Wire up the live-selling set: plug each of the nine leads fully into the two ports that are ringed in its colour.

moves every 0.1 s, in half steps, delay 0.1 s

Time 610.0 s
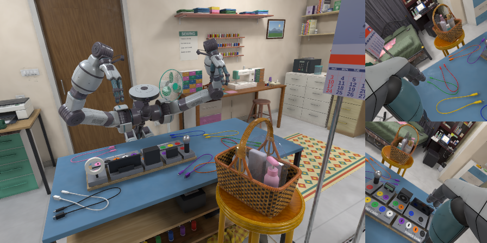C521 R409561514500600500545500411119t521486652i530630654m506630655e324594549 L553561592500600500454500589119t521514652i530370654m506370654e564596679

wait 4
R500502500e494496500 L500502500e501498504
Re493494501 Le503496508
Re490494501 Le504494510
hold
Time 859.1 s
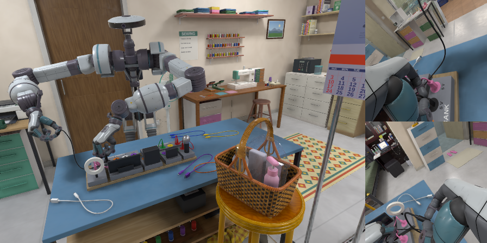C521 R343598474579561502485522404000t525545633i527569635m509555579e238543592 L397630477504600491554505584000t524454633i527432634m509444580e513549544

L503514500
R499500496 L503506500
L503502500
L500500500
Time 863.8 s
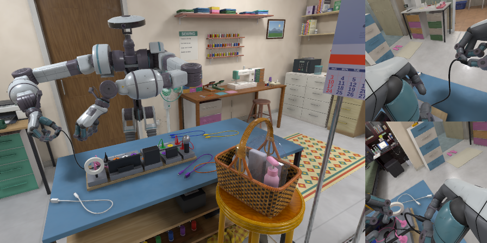C521 R343598473579561502485522404000t525545633i527569635m509555579e238543592 L378600473469593521532490594009t524463634i526421636m509446592e507541539

L443458489527470550500e496548507
L442460490524470552500e493556510
L438468494520474545500e484558507
L429482500511484528500e465540496
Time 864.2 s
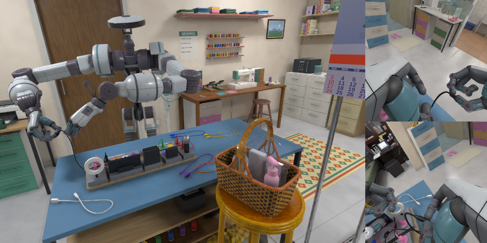C521 R343598473579561502485522404000t525545633i527569635m509555579e238542592 L365590471436572526517480596009t524463634i526421636m509446592e505551540

L429496506504494513500e455520486
L445506507
L470514507
L490510504
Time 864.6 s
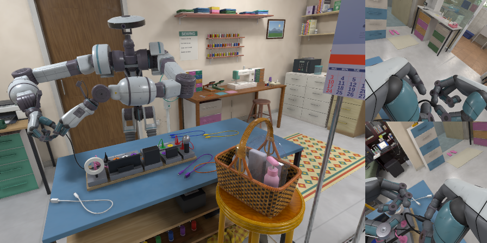C521 R343598473580561502485522404000t525545633i527569635m509555579e238543592 L353590472428565526515478596009t524463634i526421636m509446592e497556538

hold
hold
hold
hold
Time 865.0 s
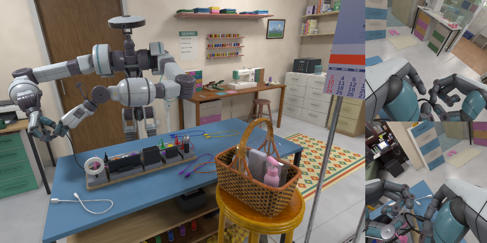C521 R343598473579561502485522404000t525545633i527569635m509555579e238543592 L352590472428565526515478596009t524463634i526421636m509446592e497557538

hold
L500500500499500496500
L501498501494498492500
L499496504493498487500
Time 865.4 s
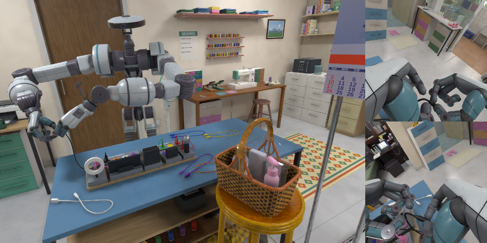C521 R343598473579561502485522404000t525545633i527569635m509555579e238543592 L352590472429566525514479597009t524463634i526421636m509446592e496557538

L499498504490496484500
L499500504492498486500
L500500503494498489500
hold
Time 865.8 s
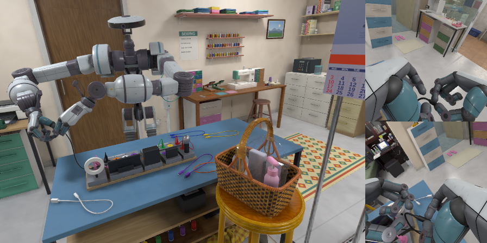C521 R343598474580561502485522404000t525545633i527569635m509555579e238543592 L352591473436574520511483598009t524463634i526421636m509446592e495553536

hold
hold
L499500501
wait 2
L494506500501500501500
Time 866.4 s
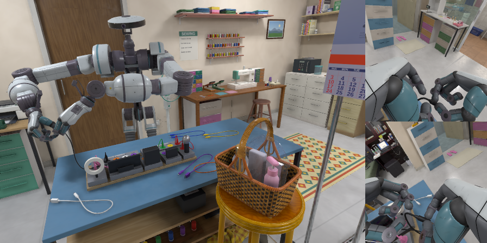C521 R343598473579561502485522404000t525545633i527569635m509555579e238543592 L352590473437575519510483598009t524463634i526421636m509446592e494552536

L490510499
L486514500501500501500
L486512503501500501500
L487512504
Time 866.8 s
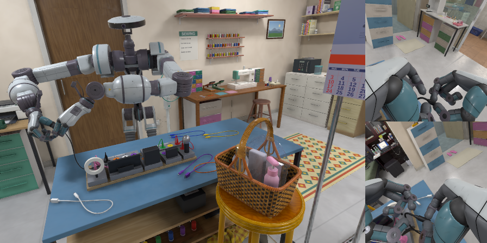C521 R343598473579561502485522404000t525545633i527569635m509555579e238543592 L351592473436574520510483598009t524463634i526421636m509446592e493553536

L492510503
hold
Lm500500501
hold
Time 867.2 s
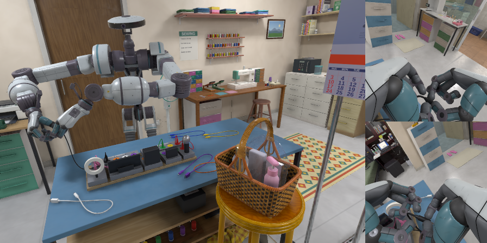C521 R343598473580561502485522404000t524545633i527569635m509555579e238543592 L349594473436574520510482598009t524463634i526421636m509446592e492555536

hold
Lt500497500i501504500
Lt500495500i501505500
Li501505500
Lt500496500i500505500
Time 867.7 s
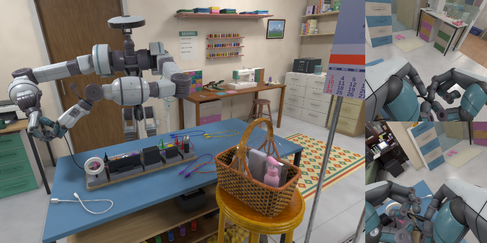C521 R343598473580561502485522404000t524545633i527569635m509555579e238543592 L349594473436574520510482598003t524459634i527426636m509446593e492555536

Li500505500
Lt500497500i501505500
Lt500496500i501505500
Lt500496499i500500499
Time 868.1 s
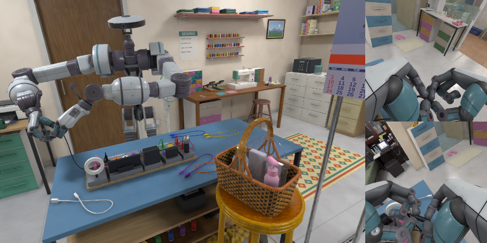C521 R343598473580561502485522404000t524545633i527569635m509555579e238543592 L349594473436574520510482598000t524456634i527430636m509446593e492555536

Lt500495499
Lt500495499
hold
Lt500500499i500502499m500500499
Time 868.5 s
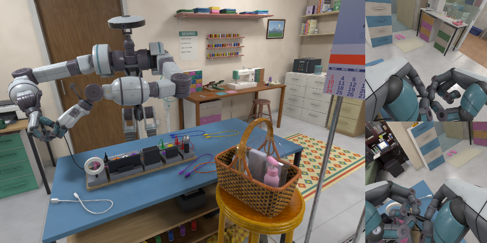C521 R343598473580561502485522404000t524545633i527569635m509555579e238543592 L349594473436574520510482598000t524452634i527429635m509446593e492555536

Lt501498498i501505498m500500497
Lt501495497i501507497m500501496
Lm500500496
Lm500500496
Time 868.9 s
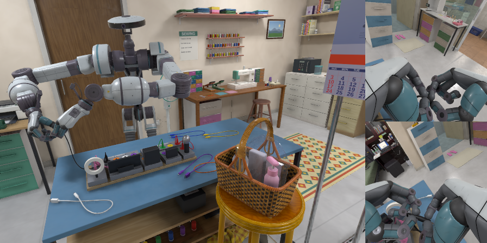C521 R343598473580561502485522404000t524545633i527569635m509555579e238543592 L349594473436574520510482598000t524452633i527430635m509446590e492555536

Lm500500496
Lm500500496
Lt500496498i501504498m500500496
Lt500498499i500503499m500500496
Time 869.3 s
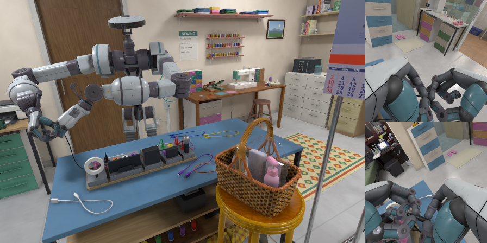C521 R343598473580561502485522404000t524545633i527569635m509555579e238542592 L349594473436574520510482598000t524452633i527430635m509446584e491555536

Lm500499497
hold
Lm500499500
Lm500500501
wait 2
Re501510501
Re503522506 Lt500497498m500500499
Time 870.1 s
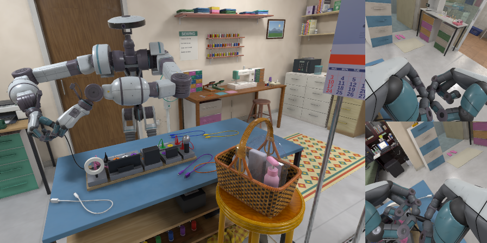C521 R343598473580561502485522404000t524545633i527569635m509555579e238543592 L349594473436574520510482598000t524452633i527430635m509445582e492555536

Re504530507
Re506534506
R503502500e506542508 Li501504498m500500499
Re507548510
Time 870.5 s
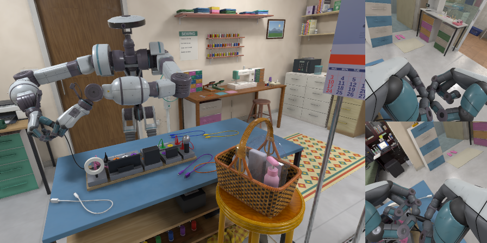C521 R343598474579561502485522404000t524545633i527569635m509555579e239548593 L349594473436574520510482598000t524452633i527430635m509445581e491555536

Re510552513 Lm500499498
R500500500e513558513 Lt500496498
Re510544510
hold
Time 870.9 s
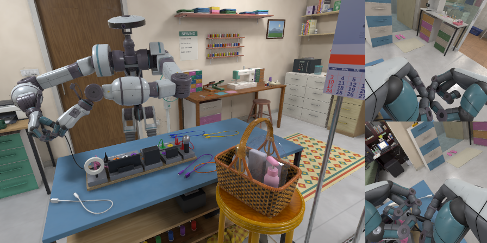C521 R343598473580561501485522404000t524545633i527569635m509555579e241560596 L349594473436574520510482598000t524452633i527431635m509444580e492555536

hold
hold
hold
Rt501504499i501494497
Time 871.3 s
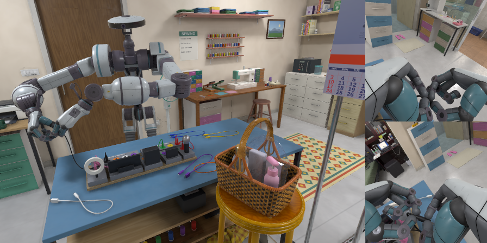C521 R343598473580561501485522404000t524545633i527569635m509555579e241560596 L349594473436574520510482598000t524452633i528431635m509444579e492555536

Rt500501500i500498499 Lm500500499
Rt500499500i500501500
hold
Ri500501500
